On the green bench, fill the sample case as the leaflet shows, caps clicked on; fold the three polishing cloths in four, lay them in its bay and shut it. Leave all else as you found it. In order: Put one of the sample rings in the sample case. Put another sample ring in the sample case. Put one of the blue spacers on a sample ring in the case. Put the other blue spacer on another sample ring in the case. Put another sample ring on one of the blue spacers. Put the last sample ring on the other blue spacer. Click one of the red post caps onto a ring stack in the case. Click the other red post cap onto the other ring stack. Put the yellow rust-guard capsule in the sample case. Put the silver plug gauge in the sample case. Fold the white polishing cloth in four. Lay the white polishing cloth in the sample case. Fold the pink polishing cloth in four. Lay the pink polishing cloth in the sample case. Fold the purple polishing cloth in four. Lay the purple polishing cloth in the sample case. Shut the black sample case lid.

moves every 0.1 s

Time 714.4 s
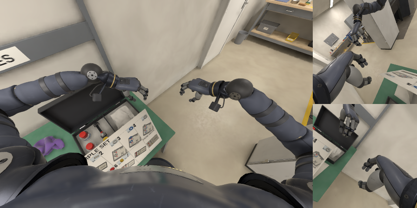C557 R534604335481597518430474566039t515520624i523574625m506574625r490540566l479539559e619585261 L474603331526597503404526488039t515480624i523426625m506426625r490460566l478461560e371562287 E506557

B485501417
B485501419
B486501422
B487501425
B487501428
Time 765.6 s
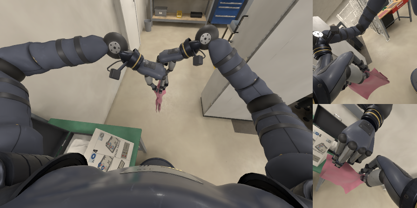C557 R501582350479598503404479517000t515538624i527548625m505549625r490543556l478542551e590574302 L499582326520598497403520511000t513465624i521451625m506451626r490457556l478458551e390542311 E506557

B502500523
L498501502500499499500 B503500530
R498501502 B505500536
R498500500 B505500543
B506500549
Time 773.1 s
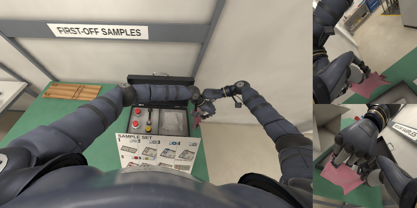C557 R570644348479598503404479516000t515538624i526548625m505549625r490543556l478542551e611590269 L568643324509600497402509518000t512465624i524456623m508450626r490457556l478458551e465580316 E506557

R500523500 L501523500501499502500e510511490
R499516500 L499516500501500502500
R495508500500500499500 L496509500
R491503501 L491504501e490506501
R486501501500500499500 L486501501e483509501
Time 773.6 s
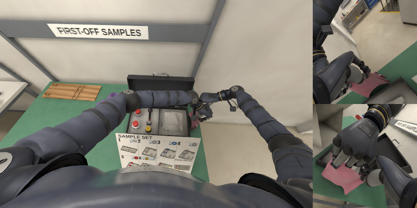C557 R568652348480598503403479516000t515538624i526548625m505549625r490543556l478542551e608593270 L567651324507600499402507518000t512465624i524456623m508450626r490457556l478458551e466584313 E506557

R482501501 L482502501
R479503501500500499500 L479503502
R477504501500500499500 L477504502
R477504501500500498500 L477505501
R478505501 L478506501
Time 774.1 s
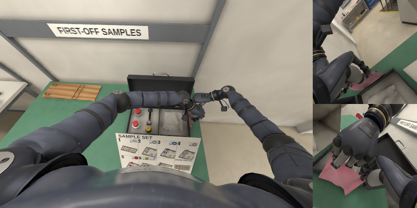C557 R558653349482598503403482516000t515538624i526548625m505549625r490543556l478542551e606595272 L556653325507600499402507518000t512465624i524456623m508450626r490457556l478458551e455587314 E506557

R477506501500500499500 L478506501
R478506501500500498500 L478506501500500499500
R478507501500499497500e493501508 L478507501
R478508501500500497500 L478508501499500499500
R479508502500500497500 L479509501499500498500
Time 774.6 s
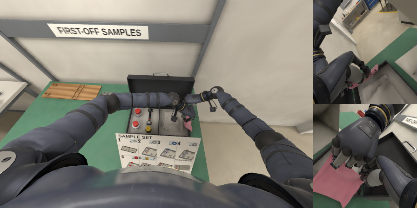C557 R546657349486599502402486516000t515538624i526548625m505549625r490543556l478542551e601597275 L544657325508600498402508518000t512465624i524456623m508450626r490457556l478458551e443590314 E506557

R479509501499500497500 L479510501
R479510501499500497500 L479511501499500499500e482504497
R479511501500500497500 L480511502499500498500e482503497
R480511501500500496500 L480512501
R480511501500500496500 L480512500500500499500
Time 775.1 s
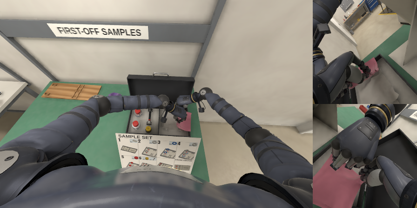C557 R535663350492600501402492516000t515538624i526548625m505549625r490543556l478542551e595600279 L533663326512599497402512518000t512465624i524456623m508450626r490457556l478458551e433593312 E506557

R480512502500500496500 L480512501500500498500
R481512502500500496500 L481512501
R483511501499500497500 L483512501499500499500
R486509501499500498500 L486510501500500499500
R490507500500500498500 L490508501500500499500
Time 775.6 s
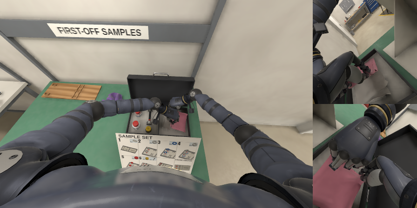C557 R526669351499600500401499516000t515538624i526548625m505549625r490543556l478542551e587602283 L524669326514599497403515517000t512465624i524456623m508450626r490457556l478458551e426596308 E506557

R493505500 L493505500500500499500
R496503500
hold
L500500500
hold
hold
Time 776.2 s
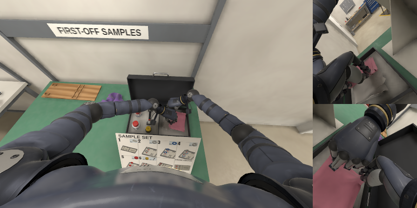C557 R523671351500600500401500516000t515538624i526548625m505549625r490543556l478542551e585602284 L522670326515599497403515517000t512465624i524456623m508450626r490457556l478458551e424597307 E506557

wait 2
R499501500500500499500 L499501500
R497503500 L498503500
R496503500 L496504500500501500500
R496504500500500499500 L495504500
R496504500 L496504500
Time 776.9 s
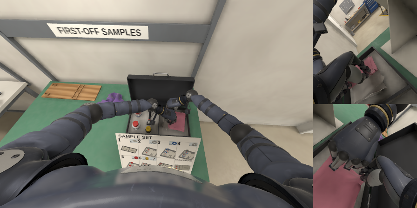C557 R522672351501600500401501516000t515538624i526548625m505549625r490543556l478542551e584603284 L521672327515599497403515518000t512465624i524456623m508450626r490457556l478458551e424598306 E506557

R496504500 L496504500500501501500
R496504500500500499500 L496504500
R496504500 L497504500
R496504500 L496505500500501500500
R496504500500500499500 L496504500
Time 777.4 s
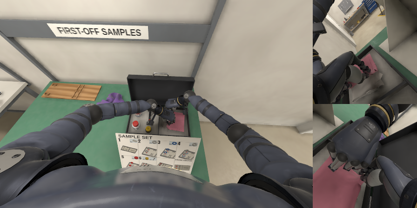C557 R520674351502600500401502516000t515538624i526548625m505549625r490543556l478542551e581603285 L519674327514599497403515520000t512465624i524456623m508450626r490457556l478458551e423599305 E506557

R496504500 L496504500500501501500
R495504501 L496504500
R496504500499500499500 L496504500
R497504500 L496504501
R496504500500500499500 L496504501
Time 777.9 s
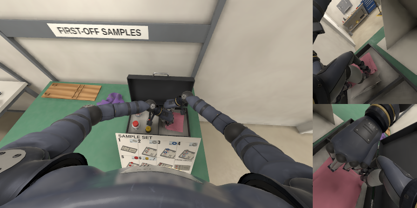C557 R518677351504600499401504516000t515538624i526548625m505549625r490543556l478542551e578604286 L517677327513599497403514521000t512465624i524456623m508450626r490457556l478458551e423599304 E506557

R495504500 L496505500
R496504500500500499500 L496505499
R497504500 L497504500
R496504500500500499500 L497504500
R496505500 L496504500
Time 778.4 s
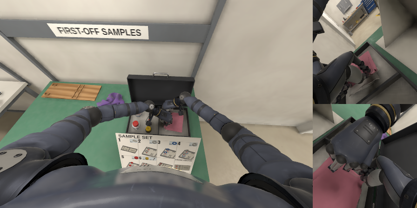C557 R516679351506600499401506516000t515538624i526548625m505549625r490543556l478542551e576604287 L515679327514599497403514521000t512465624i524456623m508450626r490457556l478458551e423601303 E506557

R496504501500500499500 L496504500
R497504501 L497504500
R497503500 L498504500
R498502500 L498502500
R499501500
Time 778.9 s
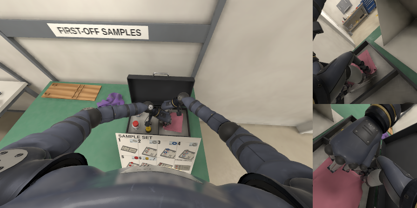C557 R514681351506600499402507516000t515538624i526548625m505549625r490543556l478542551e573605287 L513681327514599497403514521000t512465624i524456624m508450626r490457556l478458551e422601302 E506557

hold
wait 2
Rt503525489i494490496m500490494r500500501 Lt506473489i496507497m497514492
Rt501510495i497500499m501502498l501498502 Lt504487495i499496500m498501496r500502504l501501503
Rt500493500i498515501m501515500r500499505l500499504 Lt503504499i500481502m499487498r500504505l501503505
Rt500486500i499521501m501515500r500498505l501498505 Lt503510500i500480501m500484499r500502505l500502504
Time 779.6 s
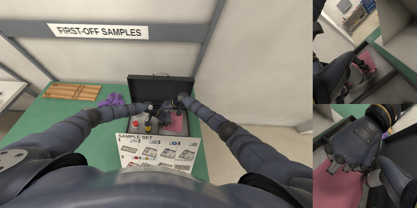C557 R514681351506600499402506516003t515538623i525555626m506557624r490542559l478540554e573605287 L513681327513599497403514521003t514464623i524447626m506444624r490460560l479460555e422601302 E506557

Rt500483501i499518500m501519501l500499504 Lt503514501i499479500m500482500
Rt500489501m500510501r500499503l500500502 Lt501510501m500489500r500500502l500500502
Rt500497500i499503499m500505500l500500502 Lt500504500i499494500m500496500r500500502
Rr500500502 Li500499500r500500502
Rt500501500m500499500r500500502l501500502 Lt499499500r500500502l501500502
R500499500r500500502 Lr500500502
Rr500500502l501500502 L500499500r500500502
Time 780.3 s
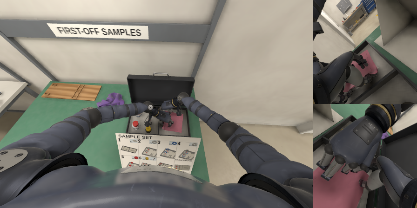C557 R514681351506600499402506516030t515525624i524569625m506569625r490541564l479539558e573605287 L513681327513599497403514521030t515475624i524431625m506431625r490460564l479461558e422601302 E506557

Ll500500501
Rr500499501 L500499500r500500501l500500501
R500499500
R500498500 L500499500
R500497500 L500497500
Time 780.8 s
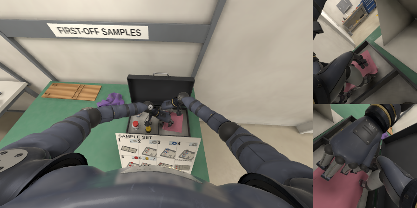C557 R514680351506600499402506516029t515525624i524569625m506569625r490540566l479539560e574604287 L513680327513599497403514521029t515475624i524431625m506431625r490460566l479461560e422601302 E506557

hold
hold
R500499499
hold
R500500500
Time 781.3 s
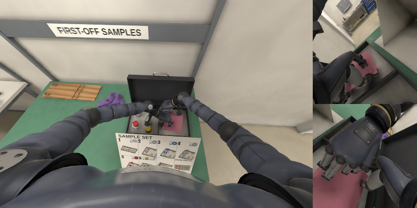C557 R514680351506600499402506516029t515525624i524569625m506569625r490540566l479539560e574604287 L513680327513599497403514521029t515475624i524431625m506431625r490460566l479461560e422601303 E506557

R500496500t500495500i500505500m500505500 L500495499t500505500i500495500m500495500e497495504
R500488500 L500486499
R501480500500500501500 L499477501
R501473500500500502500 L498469500
R502467499501501503500e520492499 L495462500500498499500
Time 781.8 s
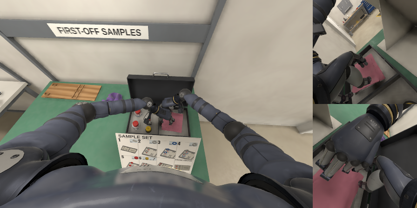C557 R514670351504600500401504516039t515520624i524574625m506574625r490540566l479539560e578603287 L512668327514599497403514520039t515480624i524426625m506426625r490460566l479461560e417596306 E506557

R505463498501505505500e525492495 L490459501500495498500
R508462496501507506500 L484458502499493497500
R512463494501508506500 L479459502499493497500e467477498
R515464493501509506500 L475461502499493498500
R517464492502509507500 L473463503500493498500
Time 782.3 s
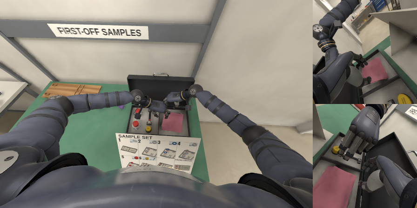C557 R520650349494600503405493530039t515520624i524574625m506574625r490540566l479539560e593599281 L502647328518598499402518508039t515480624i524426625m506426625r490460566l479461560e401584306 E506557

R516464492502509506500 L473464503500491497500
R514464491501509506500 L474464503499489497500
R512463491501510505500 L474463503499487498500
R511463490502510504500 L474464503500485499500
R509463489502510503500 L474465503500484499500
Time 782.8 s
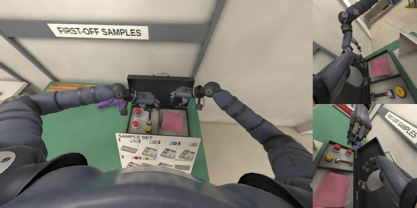C557 R527630344485599509413483546039t515520624i524574625m506574625r490540566l479539560e606595272 L488627330522597504404522484039t515480624i524426625m506426625r490460566l479461560e383573297 E506557

R508463488502511503500 L474465503500484499500
R508463487502511504500 L474466503500484498500
R507464486502510504500 L474467503500484498500
R506466486501509503500 L475470503500485499500
R505470488501509502500 L478475503500487499500
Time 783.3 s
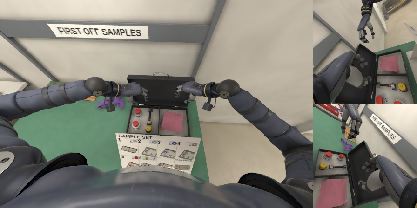C557 R531610337482597515425476561039t515520624i524574625m506574625r490540566l479539560e615589265 L474609332523597511413525457039t515480624i524426625m506426625r490460566l479461560e370563285 E506557

R504477491501507502500 L482480503500490499500
R502483493501505501500 L486486502500493500500
R501490496500503501500 L492492502500495500500
R501496499 L497496501
R501500500500500500500
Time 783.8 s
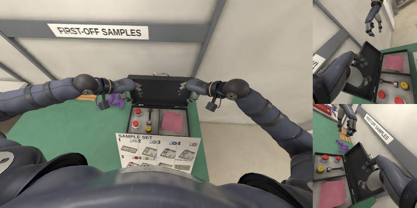C557 R532604335481597518430474566039t515520624i524574625m506574625r490540566l479539560e617587263 L469604333522597514418526449039t515480624i524426625m506426625r490460566l479461560e366559279 E506557

R500500500
hold
B500500498
B499500494
B497500487
B496500479
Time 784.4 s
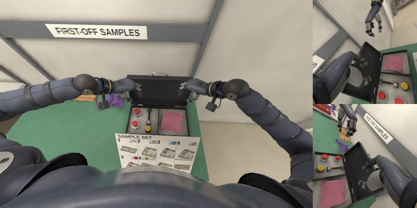C557 R532604335481597518430474566039t515520624i524574625m506574625r490540566l479539560e618587262 L469604333522597513418526449039t515480624i524426625m506426625r490460566l479461560e367559279 E506557

B495500471
R502500499 L502500499 B494500465
L502500500 B492500458
B491500452
B490500447
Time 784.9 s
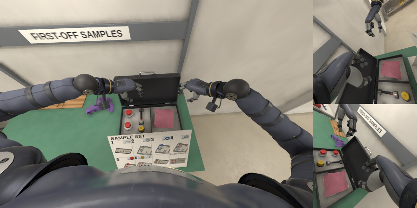C557 R532604335481597518430474566039t515520624i524574625m506574625r490540566l479539560e618587262 L469604333522597513418526449039t515480624i524426625m506426625r490460566l479461560e367559279 E506557

B490501442
B489501436
R501500499 B487501431
B486501428
L501499499 B486501425
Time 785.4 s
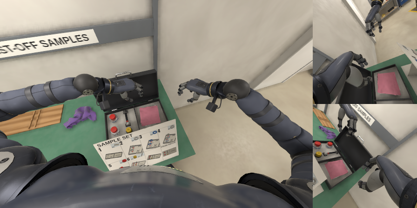C557 R532604334481597518430474566039t515520624i524574625m506574625r490540566l479539560e618587262 L469604333522597513418526449039t515480624i524426625m506426625r490460566l479461560e366559279 E506557

B486501422
B485501419
L499500500500501500500 B485501417
B485501416
L500500499 B485501415
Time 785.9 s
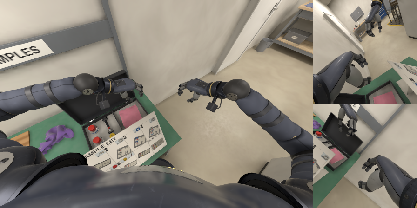C557 R532604334481597518430474566039t515520624i524574625m506574625r490540566l479539560e618587262 L469604333522597513418526450039t515480624i524426625m506426625r490460566l479461560e367559280 E506557

B484501415
B484501416
B485501418
B485501419
B486501422
